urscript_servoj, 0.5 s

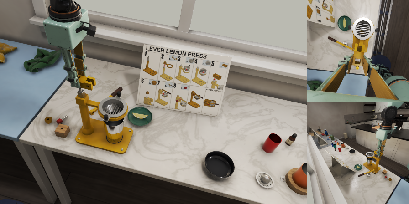R joints 43 26 127 2 26 47, 461 -389 306, 2 0 -100, -100 3 -2, 35. Torso joints 255. Base. Camera -138 -768 879, 70 11 -71, 23 -97 8
servoj([0.7434, 0.4587, 2.2227, 0.0381, 0.4495, 0.8253])
rq_move(204)
set_torso([0.255])
set_base([0.000, 0.000, 0.0000])

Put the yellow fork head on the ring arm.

servoj([0.7618, 0.4871, 2.2274, -0.0070, 0.4212, 0.8193])
rq_move(255)
